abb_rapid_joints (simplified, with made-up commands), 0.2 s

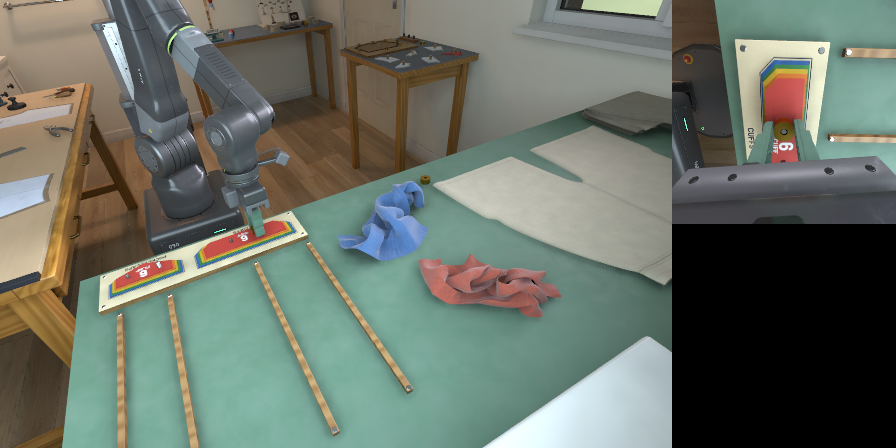R joints -31 23 108 0 49 114, 406 132 823, 0 0 -100, 99 13 0, 25. Torso joints 324. Base. Camera 1059 56 1302, -73 30 -61, 43 90 -8
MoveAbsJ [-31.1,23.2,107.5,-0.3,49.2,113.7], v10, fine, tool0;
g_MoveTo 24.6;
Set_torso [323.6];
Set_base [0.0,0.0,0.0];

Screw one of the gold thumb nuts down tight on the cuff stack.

MoveAbsJ [-31.0,23.1,107.7,-0.1,48.8,121.5], v10, fine, tool0;
g_MoveTo 14.4;
Set_base [0.0,0.1,0.0];
